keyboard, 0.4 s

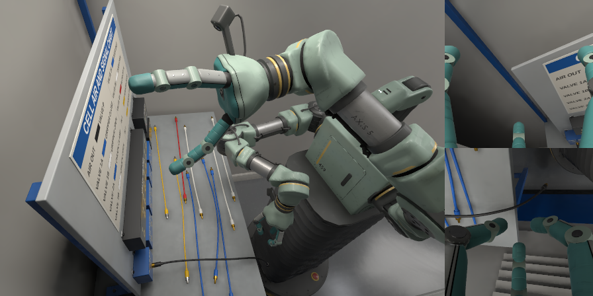R 218 756 302, -11 97 -20, 93 3 -36, 33, tips 0 -24 146, 22 12 147, -20 12 147. L -69 196 235, -92 17 -34, -35 0 94, 142, tips 0 82 147, 71 -41 147, -71 -41 147. Base. Camera 1732, 6 74 67, 100 -8 0

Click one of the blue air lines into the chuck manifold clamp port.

R> a48 f8 w60 i7 e12 j3 x19 thumb 0 6 -1 index -6 -4 -2 middle 5 -3 -2
